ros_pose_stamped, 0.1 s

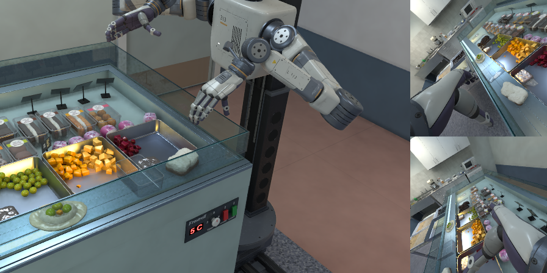R 504 -64 374, 44 75 -50, 83 -55 -8, 96, tips 15 -36 106, 21 130 107, 4 130 108, -13 131 105, -30 123 85. L 494 346 283, 8 -1 -100, -99 11 -8, 96, tips 15 12 123, 21 -106 124, 4 -106 125, -13 -107 122, -28 -104 102. Camera 1273 1241 938, -56 -65 -52, -79 61 9
right_pose: {position: {x: 0.5045, y: -0.0638, z: 0.3744}, orientation: {x: -0.771, y: -0.393, z: -0.424, w: 0.268}}
right_gripper: {position: 0.0960}
right_thumb: {thumb_x: 0.0153, thumb_y: -0.0361, thumb_z: 0.1061}
right_index: {index_x: 0.0211, index_y: 0.1297, index_z: 0.1072}
right_middle: {middle_x: 0.0038, middle_y: 0.1302, middle_z: 0.1080}
right_ring: {ring_x: -0.0127, ring_y: 0.1308, ring_z: 0.1047}
right_little: {little_x: -0.0301, little_y: 0.1235, little_z: 0.0854}
left_pose: {position: {x: 0.4936, y: 0.3462, z: 0.2828}, orientation: {x: -0.668, y: 0.743, z: -0.030, w: 0.024}}
left_gripper: {position: 0.0960}
left_thumb: {thumb_x: 0.0150, thumb_y: 0.0120, thumb_z: 0.1231}
left_index: {index_x: 0.0211, index_y: -0.1057, index_z: 0.1242}
left_middle: {middle_x: 0.0040, middle_y: -0.1062, middle_z: 0.1253}
left_ring: {ring_x: -0.0125, ring_y: -0.1069, ring_z: 0.1215}
left_little: {little_x: -0.0281, little_y: -0.1044, little_z: 0.1022}

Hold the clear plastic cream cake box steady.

right_pose: {position: {x: 0.5044, y: -0.0638, z: 0.3745}, orientation: {x: -0.770, y: -0.393, z: -0.424, w: 0.268}}
right_thumb: {thumb_x: 0.0154, thumb_y: -0.0360, thumb_z: 0.1061}
right_index: {index_x: 0.0211, index_y: 0.1298, index_z: 0.1072}
right_middle: {middle_x: 0.0039, middle_y: 0.1294, middle_z: 0.1087}
right_ring: {ring_x: -0.0126, ring_y: 0.1310, ring_z: 0.1045}
right_little: {little_x: -0.0303, little_y: 0.1249, little_z: 0.0834}
left_pose: {position: {x: 0.4970, y: 0.3256, z: 0.2718}, orientation: {x: -0.542, y: 0.839, z: 0.007, w: 0.044}}
